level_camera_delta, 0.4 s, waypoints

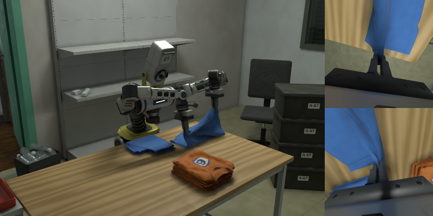R 132 691 1730, 15 97 -17, 63 -23 -74, 5. L 323 623 1951, 8 99 -9, -65 12 75, 9. Base. Camera 778, 0 30 95, 100 0 0

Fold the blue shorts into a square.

R499501502499500500501 L498503503500500500498 B500500500
